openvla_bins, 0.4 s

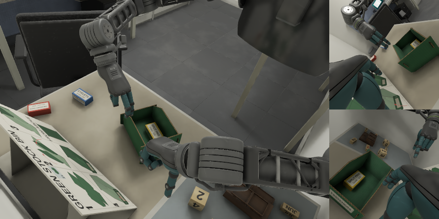R -142 -21 775, -12 67 73, 58 65 -50, 88, tips 15 -5 124, 24 98 126, 6 98 125, -10 40 66. L -23 148 574, -37 71 61, 54 69 -48, 72, tips 15 12 123, 15 -105 124, 6 -43 74, -10 -40 66. Base. Camera 1503, 13 -68 -72

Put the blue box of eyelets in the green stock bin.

75 93 156 130 111 109 238 128 127 128 128 129 128 128 128 128 128 128 128 128 128 128 128 128 128 190 128 128 128 128 128 128 128 128 128 128 128 128 128 128 128
